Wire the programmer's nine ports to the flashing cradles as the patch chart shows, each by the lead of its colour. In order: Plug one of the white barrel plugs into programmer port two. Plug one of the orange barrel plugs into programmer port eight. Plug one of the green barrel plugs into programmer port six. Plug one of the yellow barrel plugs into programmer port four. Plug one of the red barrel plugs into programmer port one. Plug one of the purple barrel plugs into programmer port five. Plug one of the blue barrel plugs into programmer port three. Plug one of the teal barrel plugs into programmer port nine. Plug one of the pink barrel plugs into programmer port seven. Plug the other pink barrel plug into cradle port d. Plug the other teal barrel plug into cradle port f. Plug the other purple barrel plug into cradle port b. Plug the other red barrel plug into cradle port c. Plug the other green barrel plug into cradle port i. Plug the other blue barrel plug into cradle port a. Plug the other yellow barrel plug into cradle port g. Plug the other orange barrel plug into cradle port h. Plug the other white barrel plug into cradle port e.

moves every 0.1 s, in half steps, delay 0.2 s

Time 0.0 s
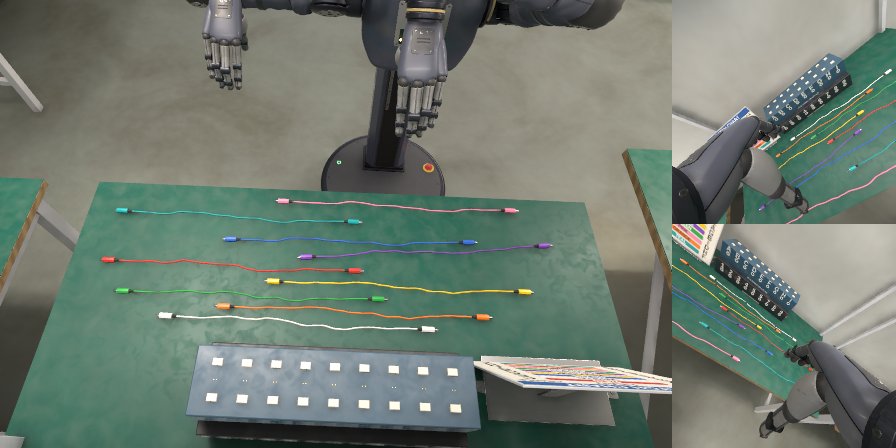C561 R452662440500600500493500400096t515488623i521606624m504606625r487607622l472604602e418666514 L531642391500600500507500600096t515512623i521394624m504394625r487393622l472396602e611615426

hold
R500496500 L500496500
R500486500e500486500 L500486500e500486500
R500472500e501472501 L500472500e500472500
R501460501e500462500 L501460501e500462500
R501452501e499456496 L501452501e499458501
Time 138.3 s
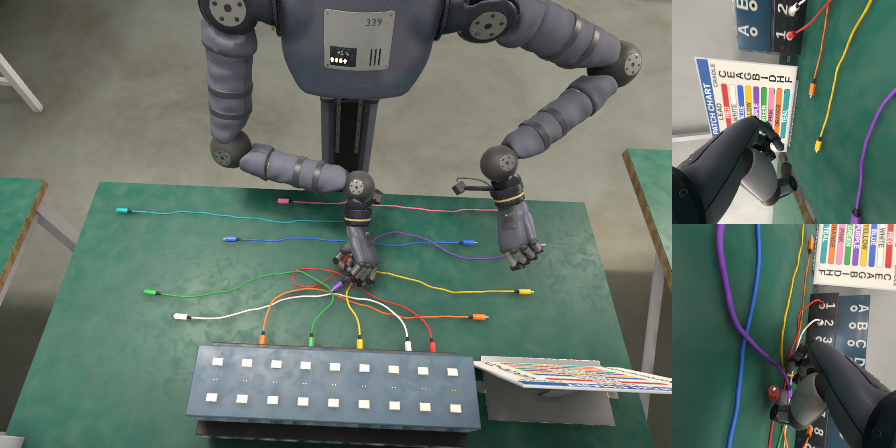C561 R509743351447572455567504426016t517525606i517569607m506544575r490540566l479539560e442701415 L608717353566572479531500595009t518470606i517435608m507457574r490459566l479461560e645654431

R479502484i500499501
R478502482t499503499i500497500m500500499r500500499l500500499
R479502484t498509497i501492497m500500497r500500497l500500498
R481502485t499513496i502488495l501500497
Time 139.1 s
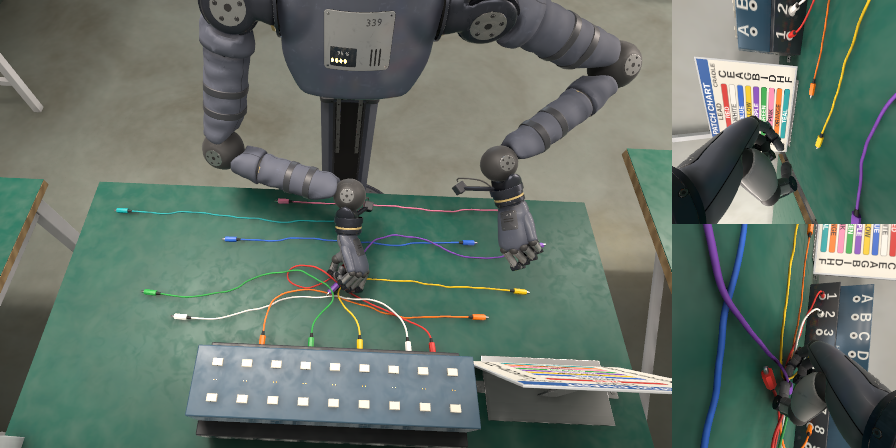C561 R504743345447572455567504426000t518538603i519557604m506544571r490540563l479539557e438700413 L608717353566572479531500595009t518470606i517435608m507457574r490459566l479461560e645654431

R496506501t499495503i499504503m500500497r500501498l500501498
Ri499503503m500501500r500501500l500501500
Rm500500503r500501502l500500502
Rm500500504r500500504l500499503
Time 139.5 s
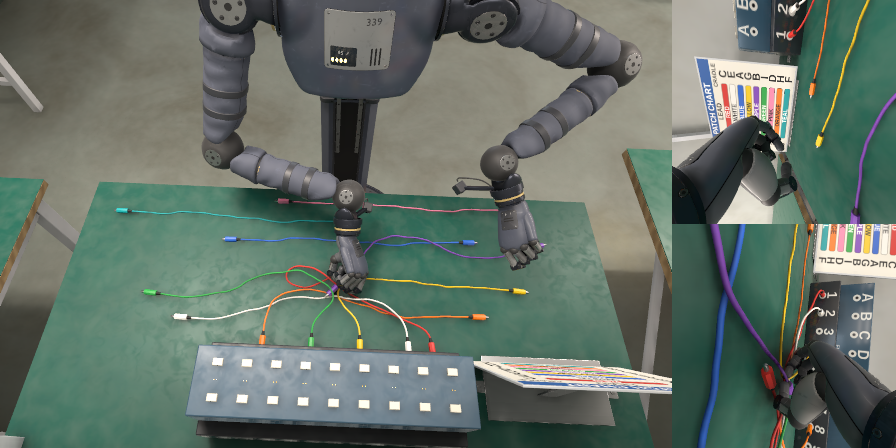C561 R504743345447572455567504426000t518535605i519557604m506544567r490540560l479540554e438700413 L608717353566572478531500595009t518470606i517435608m507457574r490459566l479461560e645654431

Rm500500504l500499503
R496508498t500501500i499501503
R496512498t501508497i501495500m500500501
R496516498t502516492i502489496m500500498r500500498l500501498
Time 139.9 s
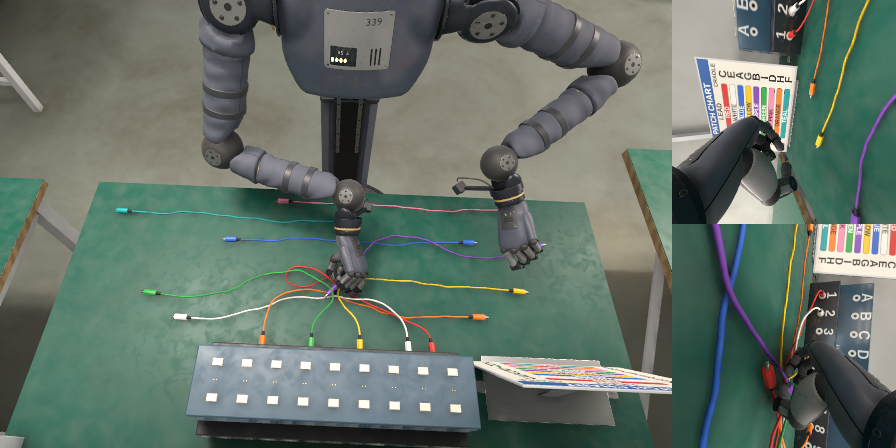C561 R504743345447572455567503426002t517534606i519557605m506544571r490541563l479539557e438700413 L608717353566572478531500595009t518470606i517435608m507457574r490459566l479461560e645654431

R494518500t503521487i504483491m500500497r500500497l501501498
R494518503t502517489m500500497l501501498
R494520505m500500497r500500497l501501498
R494520505t502515491i503485493m500500497l500500498
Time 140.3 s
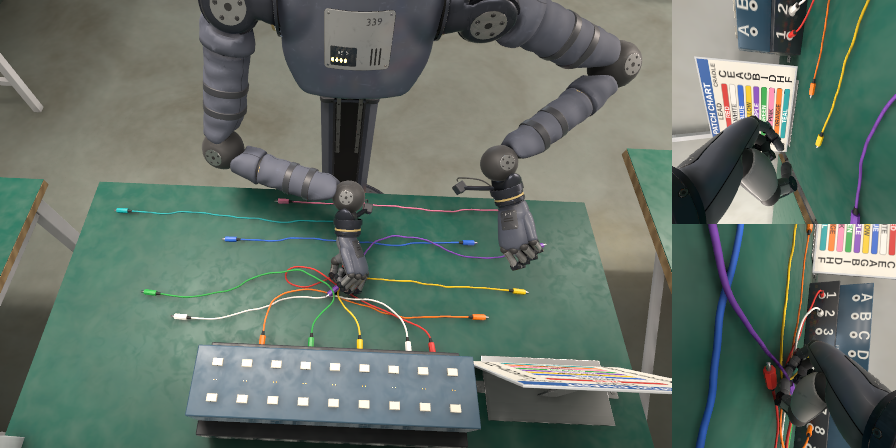C561 R504744344447572455567503426000t518541603i520554603m506544570r490541562l478540556e438700413 L608717353566572478531500595009t518470606i517435608m507457574r490459566l479461560e645654431

R493522507t503514491i503485492m500500497r500500497l500500498
Rt503515491i503484492m500500497r500501497l500500498
Rt503515490i503483491m500500497l500501498
Rm500501498l500501498
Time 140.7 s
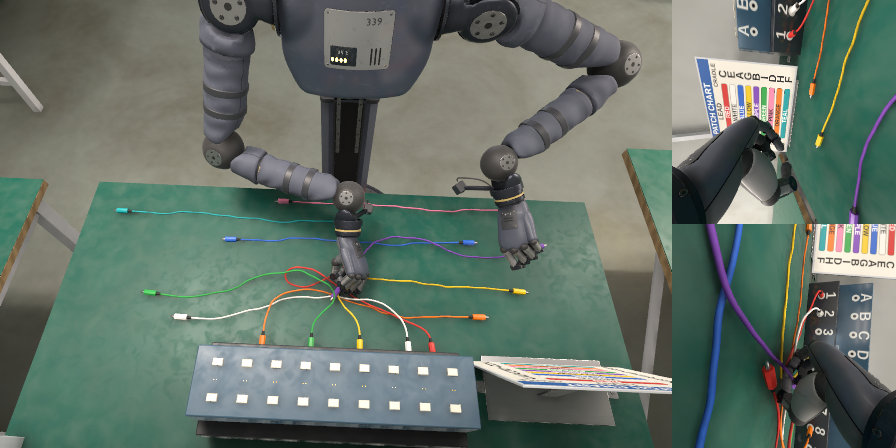C561 R504744344448572454567502426000t518544603i520553604m507544566r490541559l479540554e438700413 L608717354566572478531500595009t518470606i517435608m507457574r490459566l479461560e645654431

Rt503516489i504483490m500501498r499501499
hold
Rr499501499
R499502499500500500500r500501499
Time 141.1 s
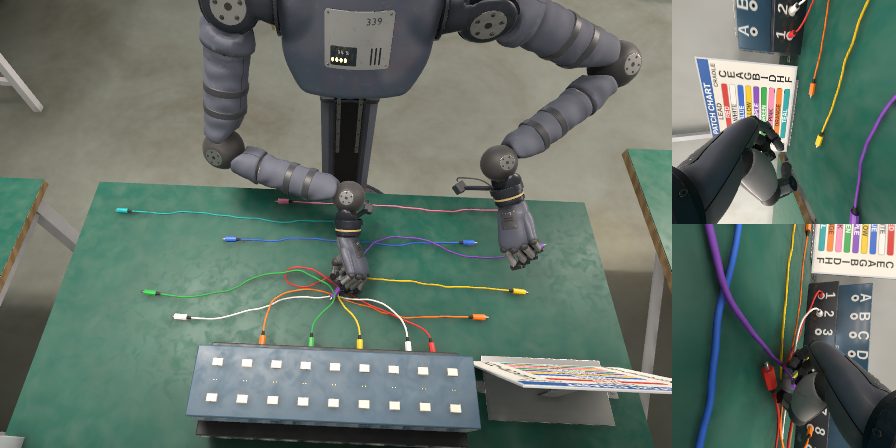C561 R504744344448572454567502426000t518544603i519553605m507545563r490542557l478542551e438700413 L608717354566572478531500595009t518470606i517435608m507457574r490459566l479461560e645654431

hold
Rt504517488i504482489
hold
hold
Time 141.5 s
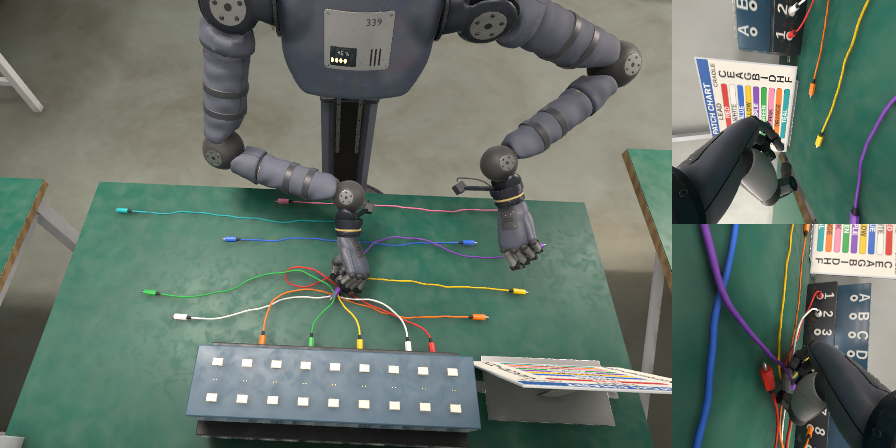C561 R505743344448572454567501426000t518543604i519552605m507545562r490543556l478542551e438700413 L607717353566572479531500595009t518470606i517435608m507457574r490459566l479461560e645654431

Rt504519487i504482488
R499500499500500500500
hold
R499502499t504520486i504482487
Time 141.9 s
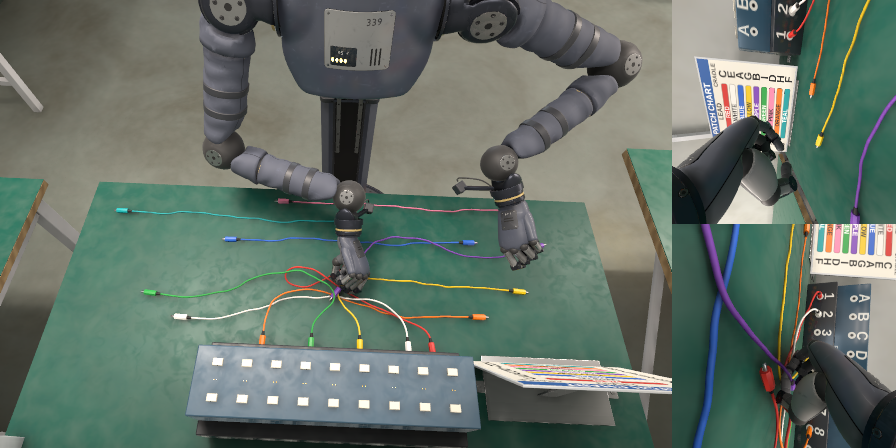C561 R505743344448572454567501426000t518543605i519551606m507545562r490543556l478542551e438700413 L608717353566572478531500595009t518470606i517435608m507457574r490459566l479461560e645654431

hold
R500500500
Rt504520485i504482486
hold
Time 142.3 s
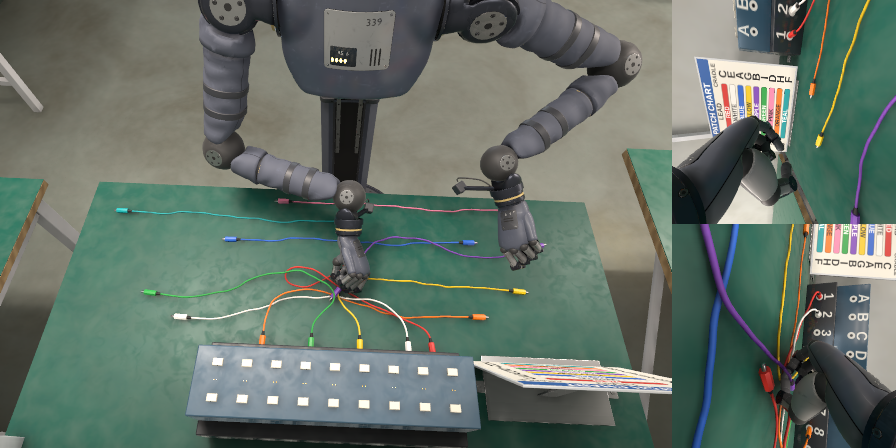C561 R505743344448572454568501426000t517543605i520551607m507545562r490543556l478542551e438700413 L608717353566572478531500595009t518470606i517435608m507457574r490459566l479461560e645654431

hold
Rt504520485
Rt502512491i502490492m500499503r500499502l500499501
Rt501497498i500503499m500498507r500499504l501498505
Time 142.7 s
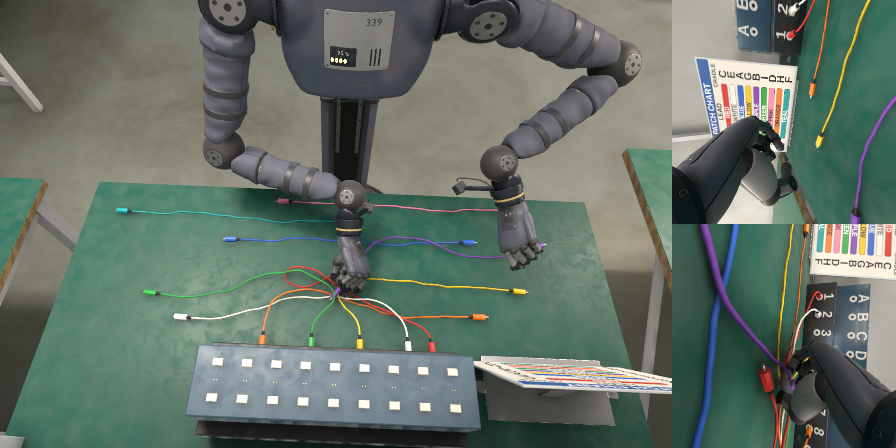C561 R505743344448572454567501426000t517543606i520551607m507545562r490543556l478542551e439700413 L607717353566572479531500595009t518470606i517435608m507457574r490459566l479461560e645654431

Rt500488502i498513501m500499507r500498508l500499505
Rt500487502i498514502m500500506l500499504
Rt500490502i498511502m500501506r500500504
Ri499504501r500500502l500500502
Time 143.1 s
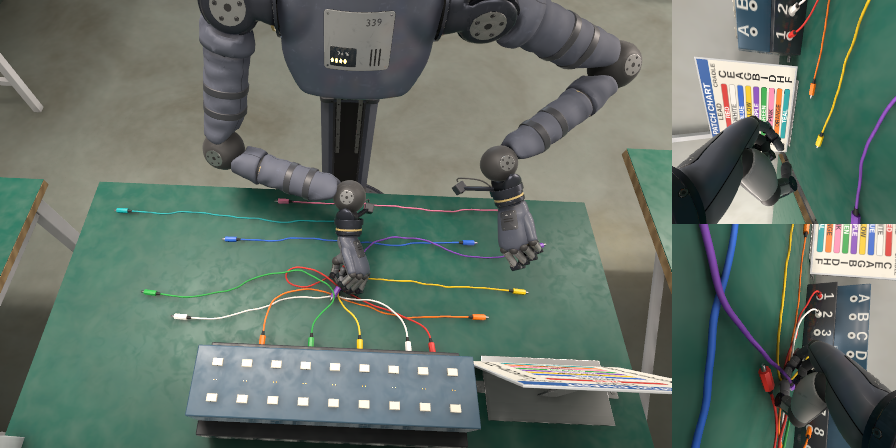C561 R505743344448572454567501426000t518536606i519558607m507543569r490541562l478540556e439700413 L607717353566572479531500595009t518470606i517435608m507457574r490459566l479461560e645654431

Ri499500500r500500502
Ri500499500l501500502
hold
R497500500501500501500
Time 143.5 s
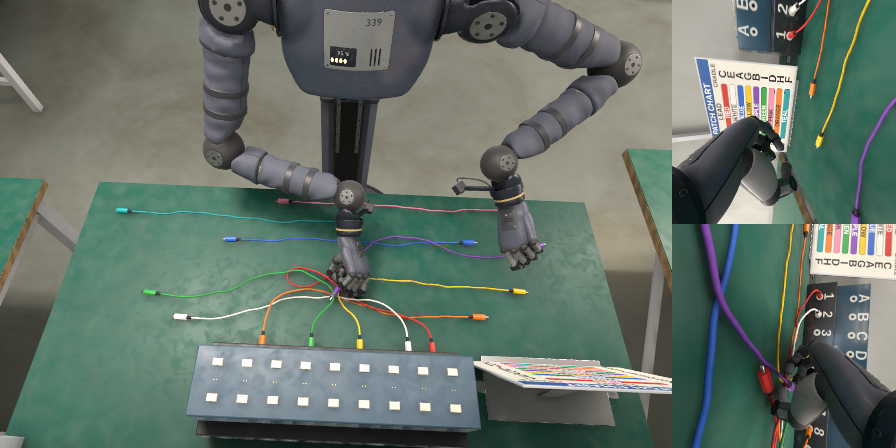C561 R505743344448572454567501426010t518530607i517565608m507544574r490541565l478540558e439700413 L607717353566572479531500595009t518470606i517435608m507457574r490459566l479461560e645654431

R493496504504500504500l500499501
R488490505
R489476502l500500501
R489462497500502500500
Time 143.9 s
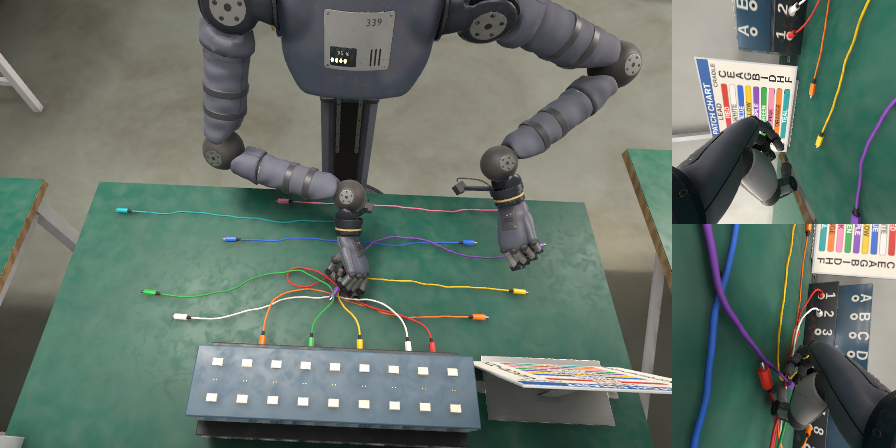C561 R504742345447572455567504426010t518529607i517565608m507544574r490541566l479539559e438700413 L608717353566572479531500595009t518470606i517435608m507457574r490459566l479461560e645654431

R489446491
R486440491499500499500
R486450491
R488466492
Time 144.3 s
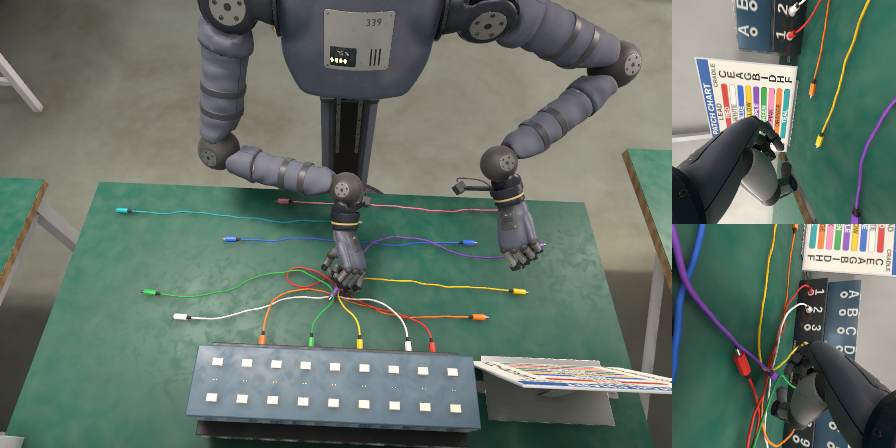C561 R501733344447572455567504426010t518529607i517565608m507544574r490541566l478539560e436699412 L607717353566572479531500595009t518470606i517435608m507457574r490459566l479461560e645654431

R493482495
hold
hold
R480496505500502500500 L514504509500494500500
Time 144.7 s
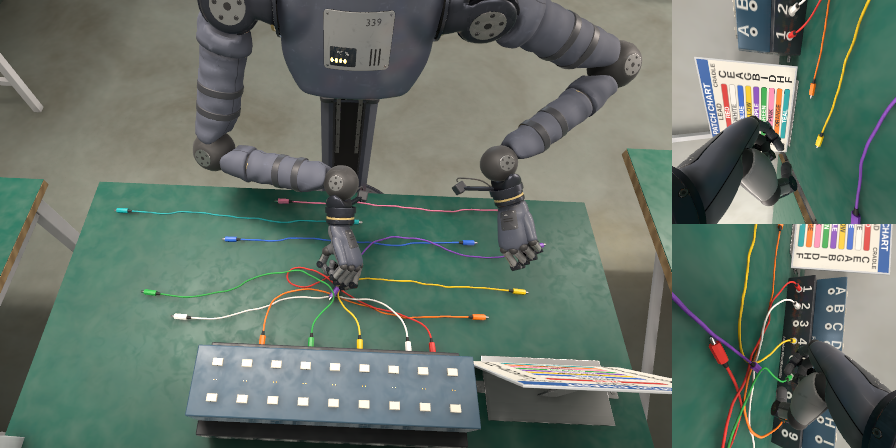C561 R499727342447572455567503426010t518529607i517565608m507544574r490541566l478539560e434698410 L607717353566572479531500595009t518470606i517435608m507457574r490459566l479461560e645654431

R457492509499506499500e464492508 L528508518500486500500
R434488514499508499500 L537508526500480500500
R421484518500510500500 L541510530500476500500
R407484520500514500500 L547510530500470500500
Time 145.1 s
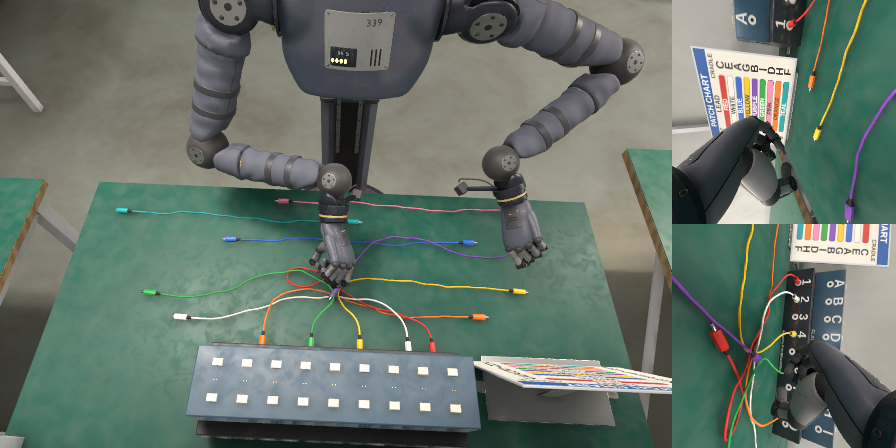C561 R493726344446572456565502424010t518529607i517565608m507544574r490541566l478539560e430697411 L611718356567572483524500597009t518470606i517435608m507457574r490459566l479461560e646653432

R399486523499516501500 L550512533500466500500
R394488524499518501500e423464538 L551514535500466500500
R394490524500520500500e425456536 L550514533499468499500
R394490524500520500500e428452539 L547516530500470497500
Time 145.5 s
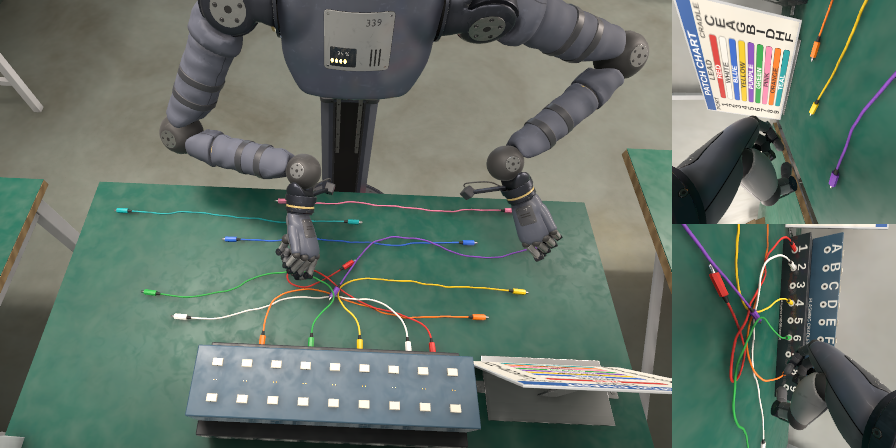C561 R473722348442572461557502418010t518529607i517565608m507544574r490541566l478539560e416693418 L622721364569573498502500600009t518470606i517435608m507457574r490459566l479461560e647650434

R393490522499520501500e430448539 L543520529501474499500
R393492522499518501500 L534518523500480500500
R396492522500518500500 L523514517500486500500
R394492524500520500500 L511508509
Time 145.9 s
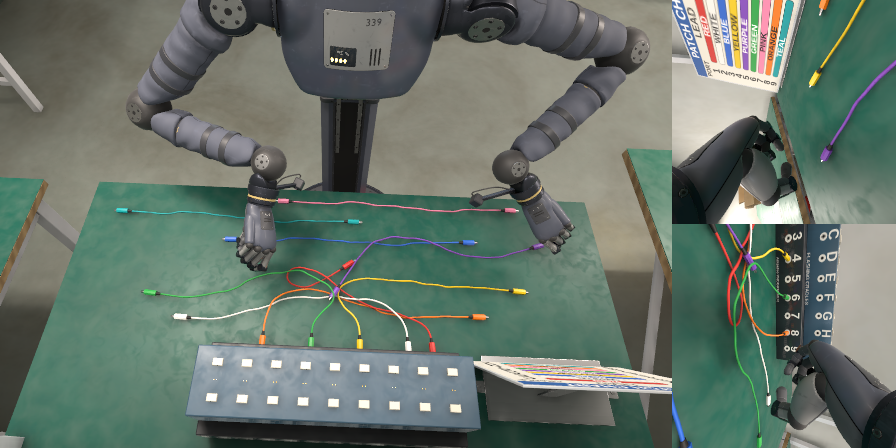C561 R449720353438572469545501411010t518529607i517565608m507544574r490541566l478539560e400682427 L631724371568572512482500598009t518470606i517435608m507457574r490459566l479461560e647649435

R393492522497520500500 L503504503
R393492522497518500500
R396494522500516500500 L500500500
R406494521500514500500
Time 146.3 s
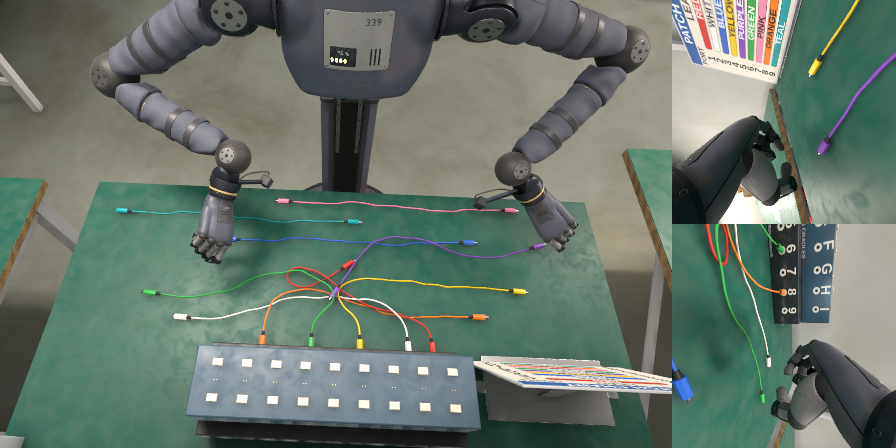C561 R426719358434572477532500405010t518529607i517565608m507544574r490541566l478539560e386666434 L634726372568572515477500597009t518470606i517435608m507457574r490459566l479461560e647649436

R417494519500512500500
R437494514500508500500
R457494509500506500500
R477498505
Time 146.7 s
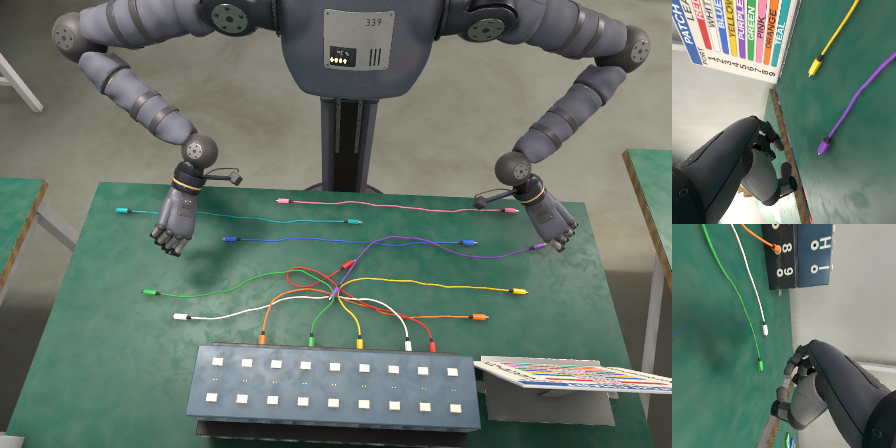C561 R407717363433572484523499403010t518529607i517565608m507544574r490541566l478539560e377646438 L634726372568572515478500597009t518470606i517435608m507457574r490459566l479461560e647649436

R493500501
hold
hold
L490516498500498500500
L483532496
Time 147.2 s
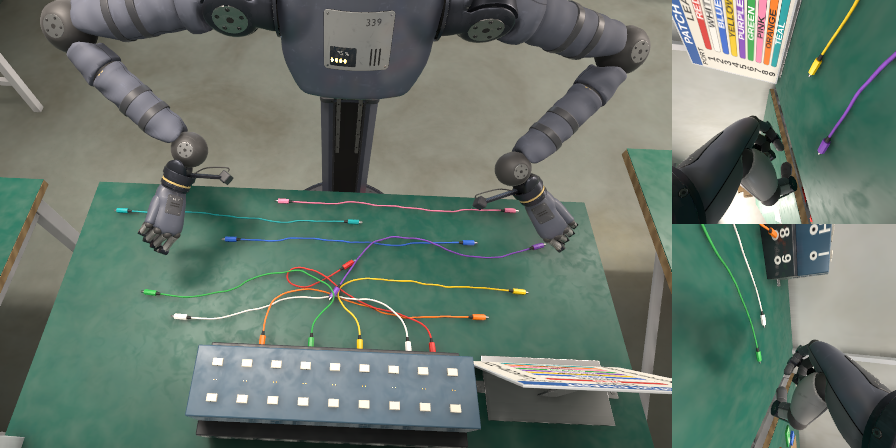C561 R403717364433572485521499402010t518529607i517565608m507544574r490541566l478539560e375640437 L634726372568572515478500597009t518470606i517435608m507457574r490459566l479461560e647649436

L483544496
L483550496500498500500
L487546498
L494536500
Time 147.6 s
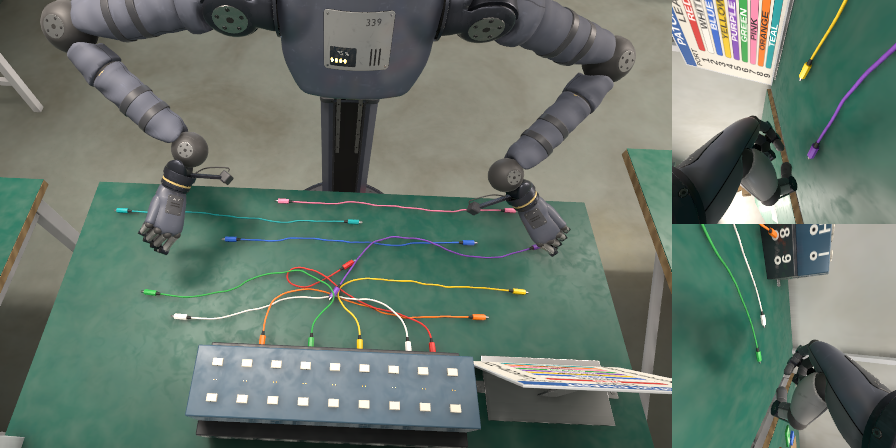C561 R403717364433572485521499402010t518529607i517565608m507544574r490541566l478539560e375640437 L631732372568572516477500597009t518470606i517435608m507457574r490459566l479461560e644657437

L497532500
L500530500
L500524500
L500516500
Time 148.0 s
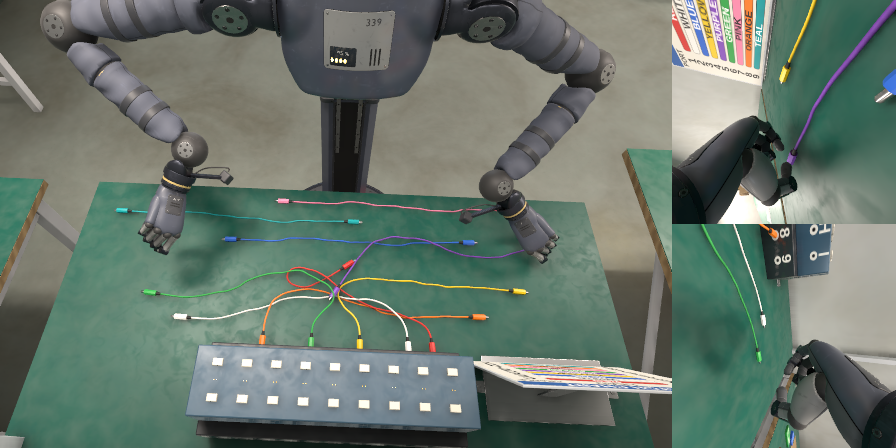C561 R403717364433572485521499402010t518529607i517565608m507544574r490541566l478539560e375640437 L629740371567572517476500597009t518470606i517435608m507457574r490459566l479461560e639665438

L500508500
hold
hold
L499506501t500496501i500504500
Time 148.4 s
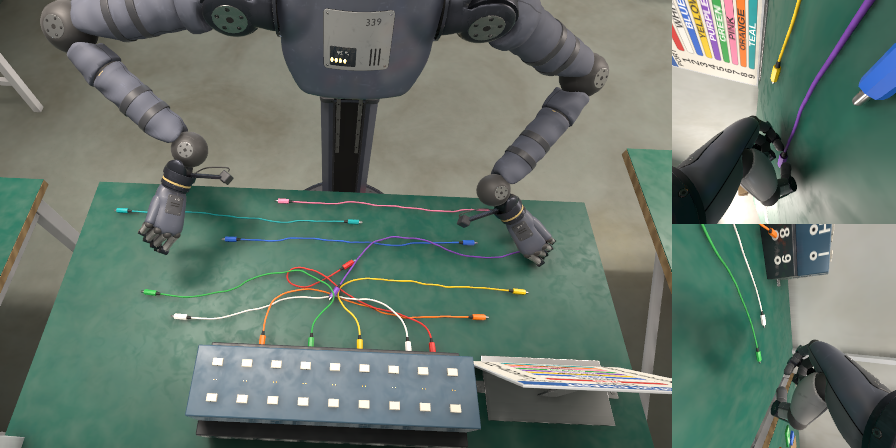C561 R403717364433572485521499402010t518529607i517565608m507544574r490541566l478539560e375640437 L629744371568572517476501597009t517470606i517435608m507457574r490459566l479461560e638667438

L499510501t500495500i500505500
L499512501i501505500
L498516504i501505500
Li501505500
L497518506t501499500i501505500
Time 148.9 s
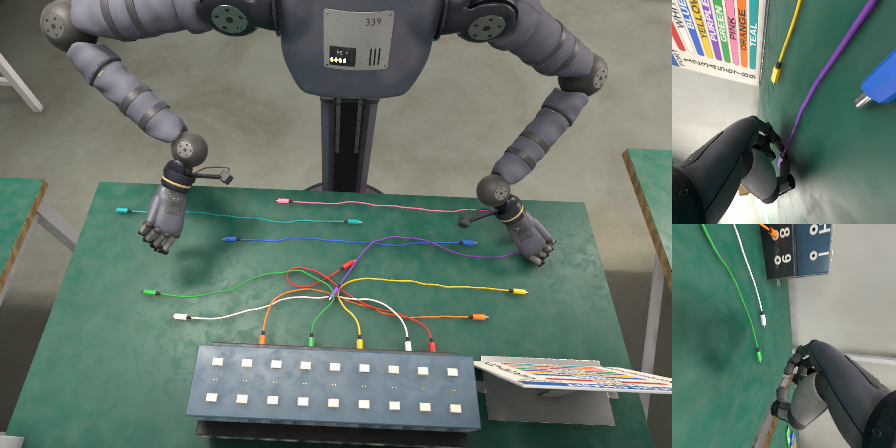C561 R403717364433572485521499402010t518529607i517565608m507544574r490541566l478539560e375640437 L629744371568572516476501597004t517466606i518438608m507457574r490459566l479461560e638667438

Lt501498500
L497520508t501502500i501505500
Lt501498499i501504499
Lt502490495i502512494m500500498r500500498l500499498
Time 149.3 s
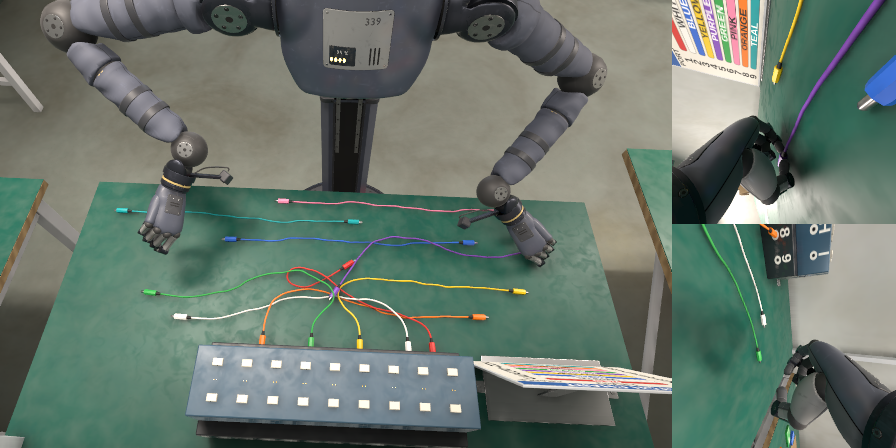C561 R403717364433572485521499402010t518529607i517565608m507544574r490541566l478539560e375640437 L630744370568572515475502597002t517465606i518439608m507457574r490459566l479461560e638668438

Lt503481490i504518489m500500497r500500497l500500497
Lt503480488i504520487m500500497l501500497
Lm500500497r500500497l501500497
Lm500500497r500500497
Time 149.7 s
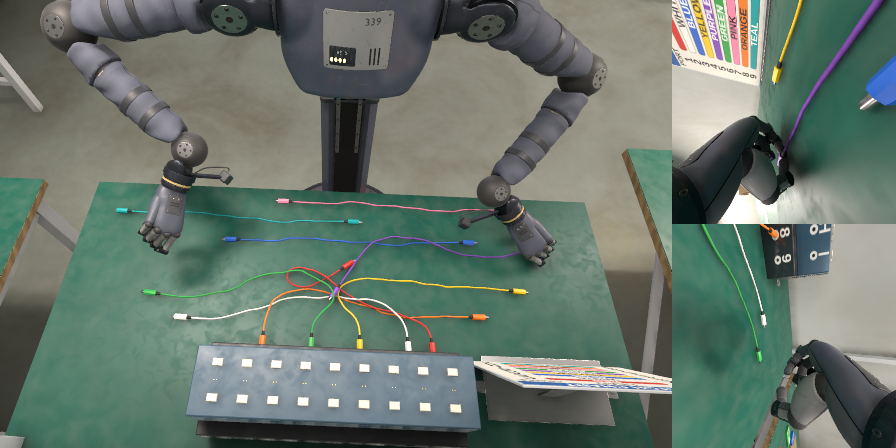C561 R403717364433572485521499402010t518529607i517565608m507544574r490541566l478539560e375640437 L630744370568572515475502597001t517464605i518440607m507457571r490459564l479461557e638668438

Lm500500497l500500498
Lm500500497r500500497l500500498
hold
L501502499500500500500m500500497r500499497l500499498
L498508504503500500500
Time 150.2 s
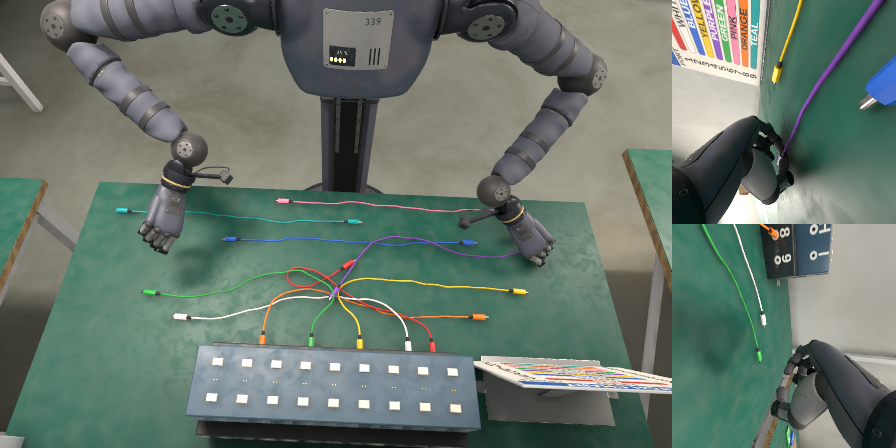C561 R403717364433572485521499402010t518529607i517565608m507544574r490541566l478539560e375640437 L630744370568572515475502597000t517463605i518440607m507457567r490459560l479461554e638667438

L497512508506502500500
L495508510m500499498r499499498l500499499
L494500508
L493486504
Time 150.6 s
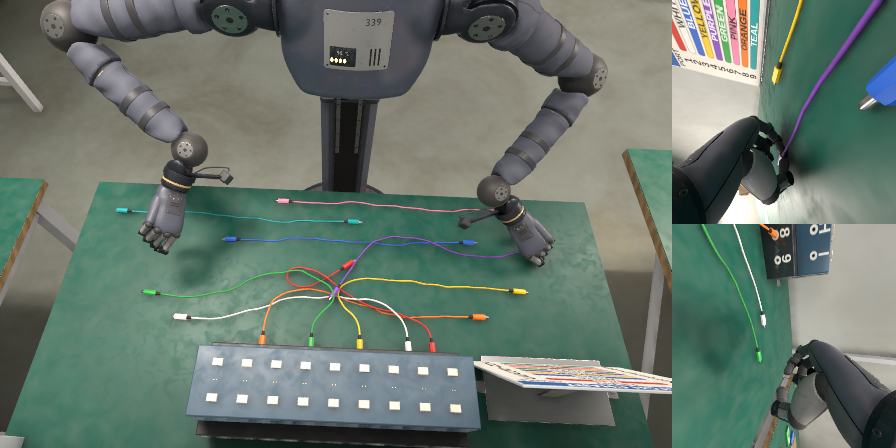C561 R403717364433572485521499402010t518529607i517565608m507544574r490541566l478539560e375640437 L630744370568572516476502597000t517464606i519440607m507457564r490459558l479460552e638667438

L490468498
L476450489500504500500t503484490i503517490m500499499r500499499l500499499
L457442483500512500500t502488493i502513493m500499498r500499498
L437444476501522499500t501492495i501510495l500499499
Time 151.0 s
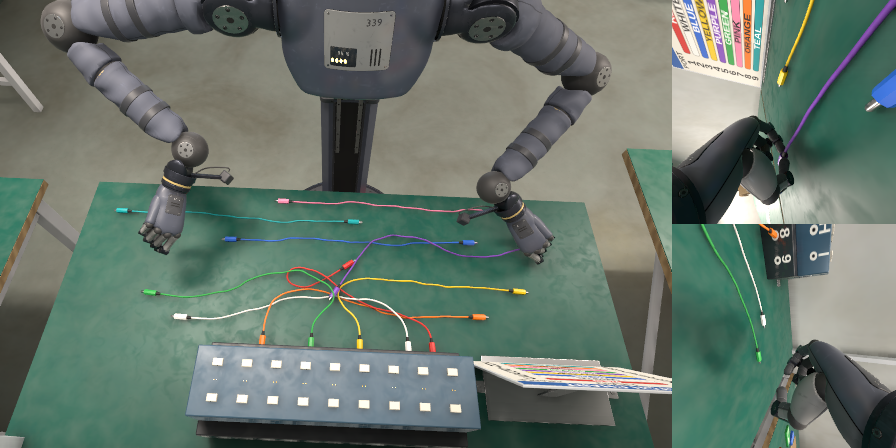C561 R403717364432572485521499402010t518529607i517565608m507544574r490541566l478539560e375640437 L627739371567572516476500597001t517464606i519440608m507456563r490458556l478459551e639666438

L423454473501530499500r500499499
L418466470501536499500t501492495m500500501r500499500
L418476470503536500500t502489494i502511494
L420482473503536500500t502490494i502510494
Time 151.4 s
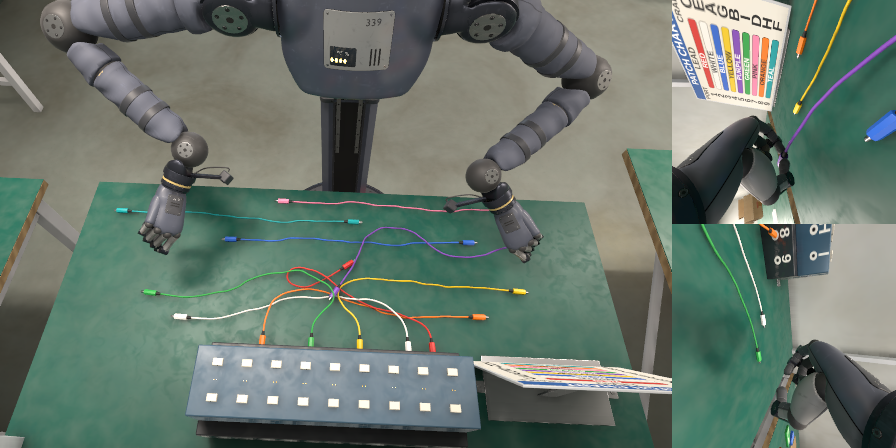C561 R403717364432572485521499402010t518529607i517565608m507544574r490541566l478539560e375640437 L613728365570572504494500600002t517465606i518441608m507455561r490457555l478458550e639666436

L423486473501536499500t501491495i502509495e487518477
L425490474501538499500
L428492474501538501500
L429494476501536501500t501490494r500500501
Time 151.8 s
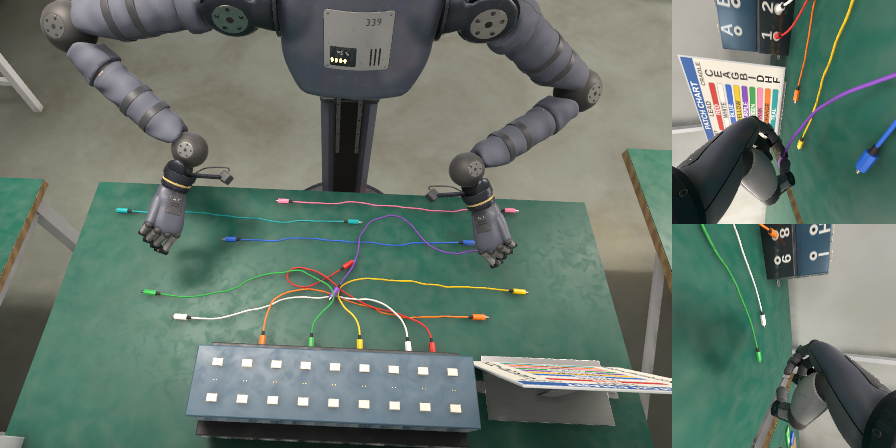C561 R403717364432572485521499402010t518529607i517565608m507544574r490541566l478539560e375640437 L596724358569571486521498598002t518465606i518441607m507455562r490456555l478458550e635671432

L430494474501536499500t501487492i502512493l501501501
L430496474501536499500t500491495i501509495
L432496476501536501500t501490494
L432498476501536501500t501487493i502512493
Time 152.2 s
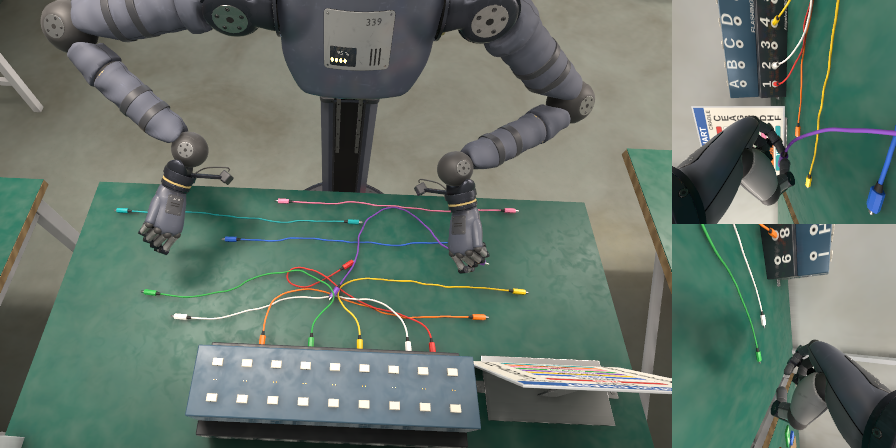C561 R403717364432572485521499402010t518529607i517565608m507544574r490541566l478539560e375640437 L581723351564571469547496588002t518465606i518441607m507455562r490457556l478458551e632675427

L432498476503538500500t502485491i503514492
L432498476503538500500t502483489i503516490
L432498476501536501500t502481488i504517489
L432500476500536500500t502479486i504519487e485504460
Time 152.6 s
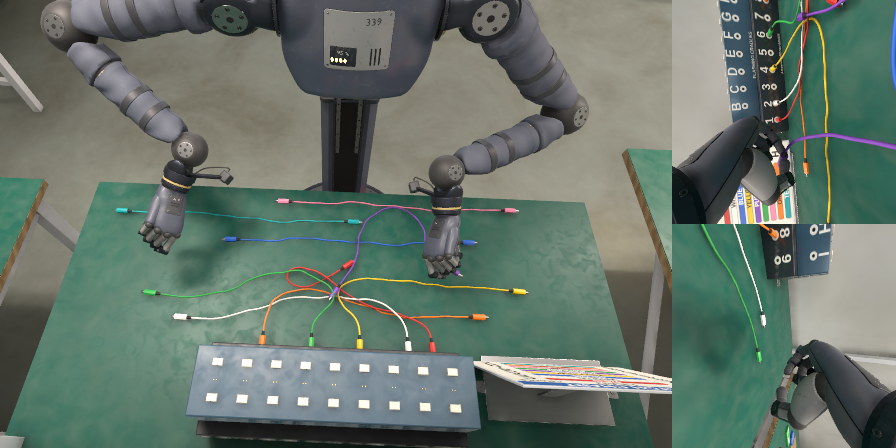C561 R403717364432572485521499402010t518529607i517565608m507544574r490541566l478539560e375640437 L565722345553571454569495572002t518465606i518441608m507455562r490457556l478459551e628678421

L432500476501536499500t503479486
L430500474503536500500t503478486i504521486
L428502474501536501500
L425502474501538501500
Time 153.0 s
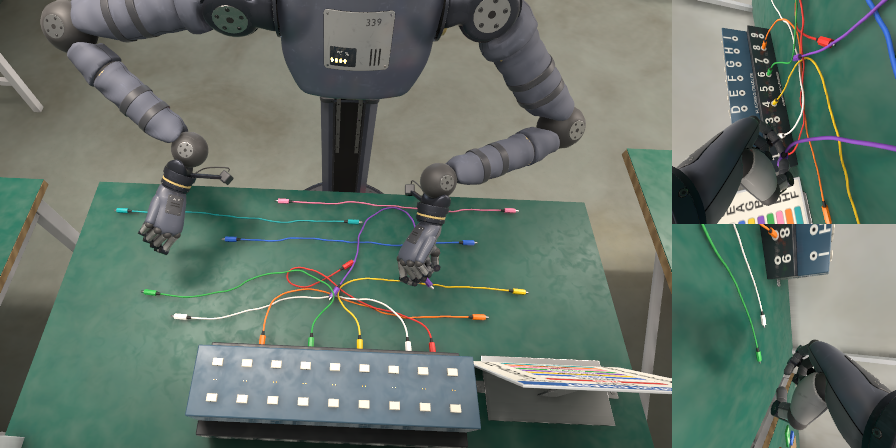C561 R403717364432572485521499402010t518529607i517565608m507544574r490541566l478539560e375640437 L550722340540571442586493551002t517464606i519441608m507455562r490457556l478459551e625680413

L423502473503538500500
L422504471503536500500
L419506471503536500500
L413508471503536500500
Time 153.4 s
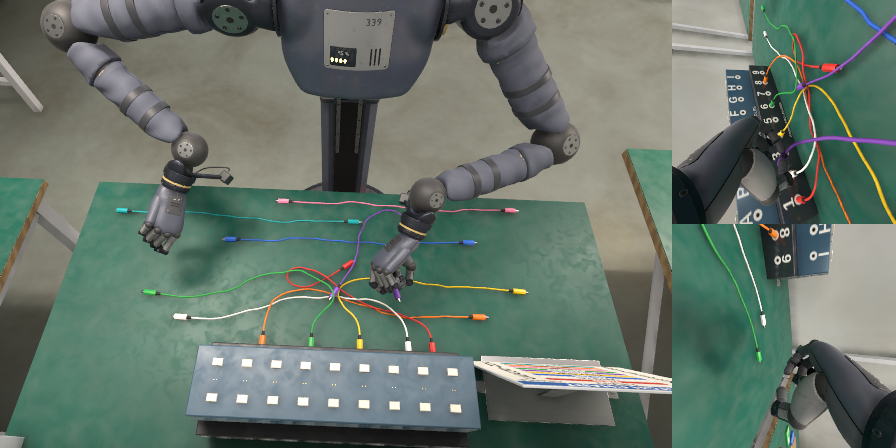C561 R403717364432572485521499402010t518529607i517565608m507544574r490541566l478539560e375640437 L533723333523572435596492526001t516464606i519441609m507455562r490457556l478459551e619680402

L411508468501534501500
L416508471501528501500
L428506474501520501500
L444506481
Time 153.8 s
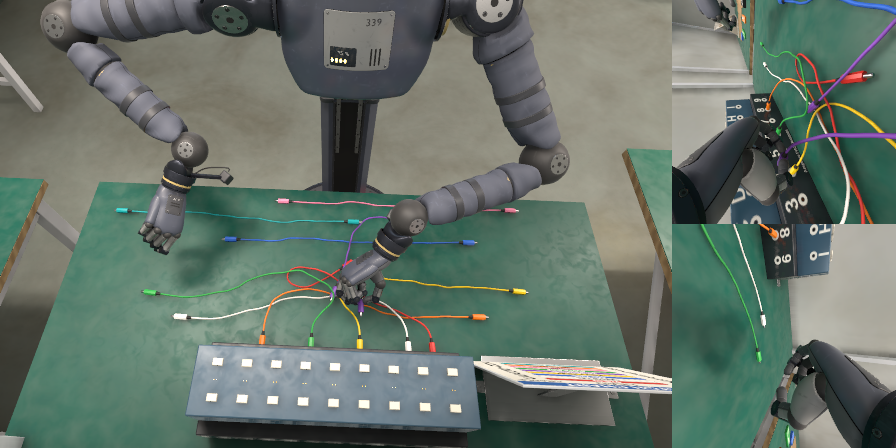C561 R403717364432572485521499402010t518529607i517565608m507544574r490541566l478539560e375640437 L514725326506573432600492501001t516464606i519441609m507455562r490457556l478459551e609679389

L461504487500502500500
L480502493t505480487i504520486r500500499
Lt504484490i503516489m500500499l500499499
Lt504488493i502512492r500499498
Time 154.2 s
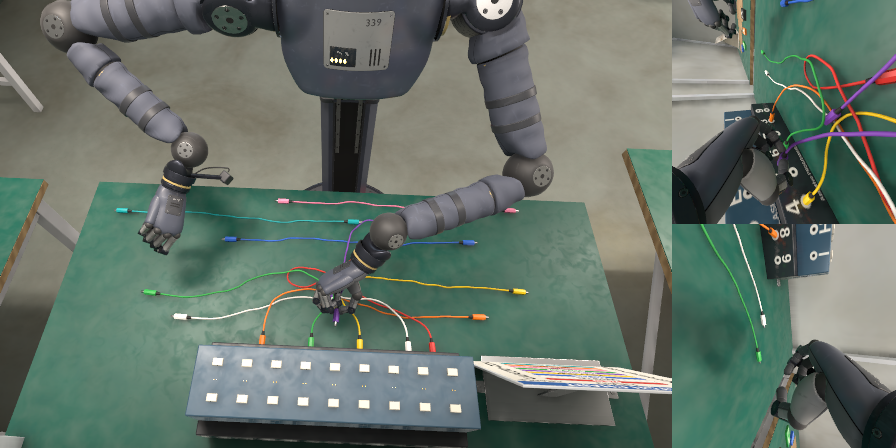C561 R403717363433572485521499402010t518529607i517565608m507544574r490541566l478539560e375640437 L503726322502573432600492495001t516464606i519441609m507455562r490457556l478459551e599679381

L501500501t503490494i502510493r500500499
Li502510494
Lt501489494m500500501
L500502500
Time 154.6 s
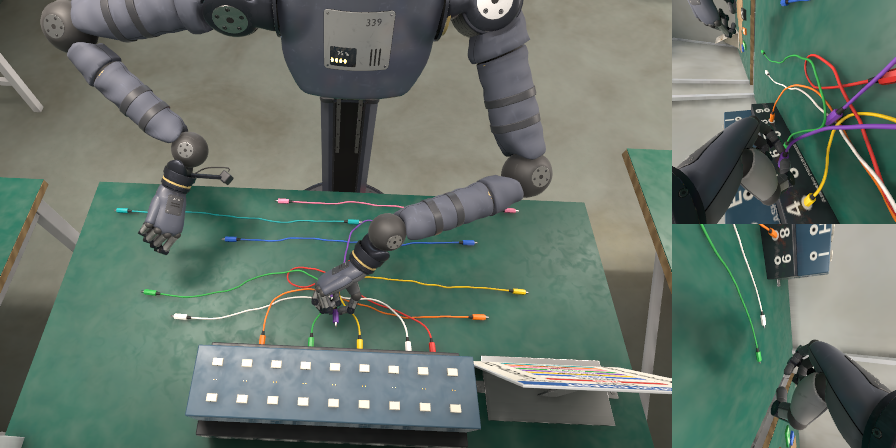C561 R403717364432572485521499402010t518529607i517565608m507544574r490541566l478539560e375640437 L503726322502573432600492495002t518465606i518442608m507455561r490456555l478458550e599679381

L500512494
L500522489503500500500
L502532482504500499500
L501534477
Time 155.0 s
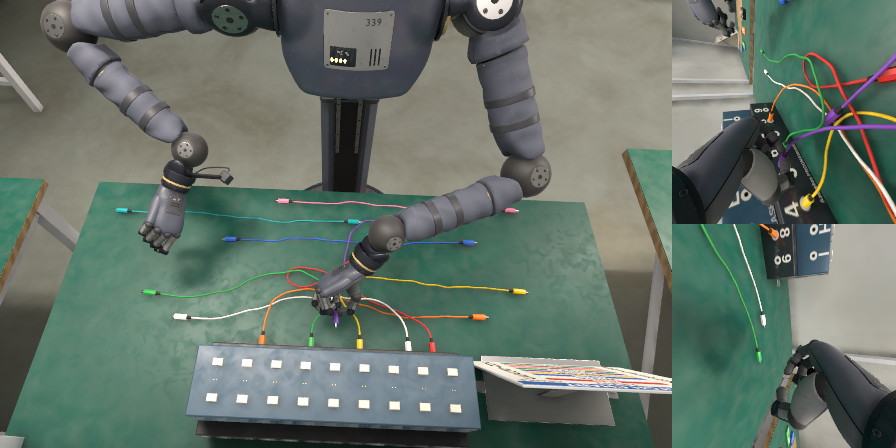C561 R403717364432572485521499402010t518529607i517565608m507544574r490541566l478539560e375640437 L503728321502573432600492495002t518465606i518442608m507455562r490457555l478458550e598679381

L501528477501502499500
L501518480503500500500
L501510483
L499506484500500500500
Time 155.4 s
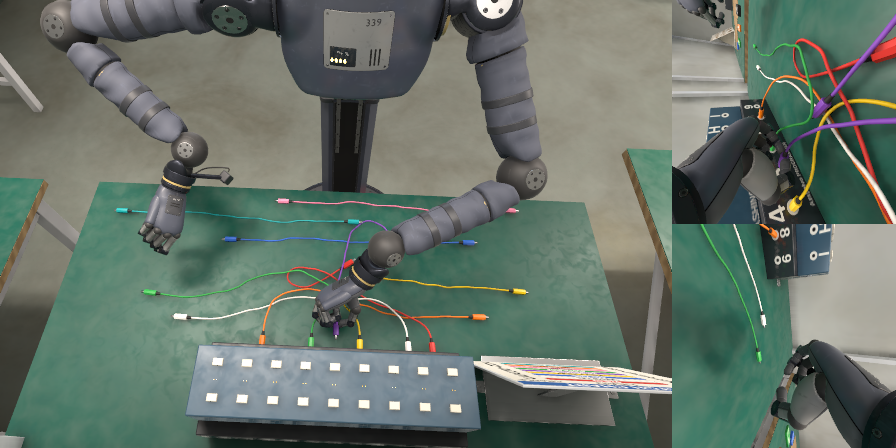C561 R403717363433572485521499402010t518529607i517565608m507544574r490541566l478539560e375640437 L503734317503575433599491494002t518465607i518442608m507455562r490457555l478458550e596679379

L499502484
L501500486
L500500489
L500500489
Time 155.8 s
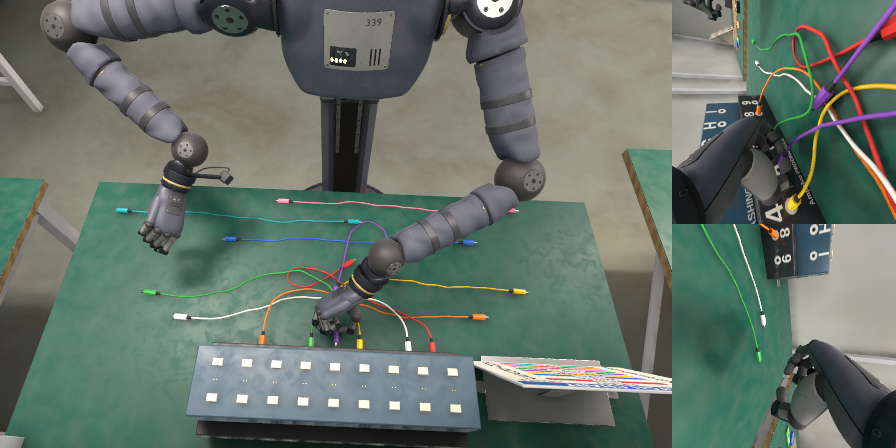C561 R403717364432572485521499402010t518529607i517565608m507544574r490541566l478539560e375640437 L503735313503575434599491494002t518465607i518442608m507455562r490457555l478458550e594678378

L499498490
L498498491
L499500493
L502498493
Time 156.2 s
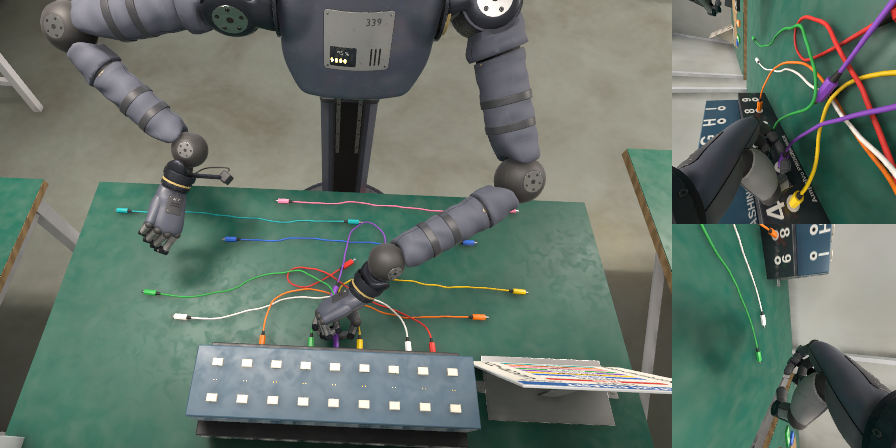C561 R403717364432572485521499402010t518529607i517565608m507544574r490541566l478539560e375640437 L503735311503575434599491494002t518465606i518442608m507455562r490457555l478458550e593677376

L503498492t500486492i503512493r500500501l500501501
L502498490t500484491i503514492
Lt500482489i502516490
Lt501481488i500517488
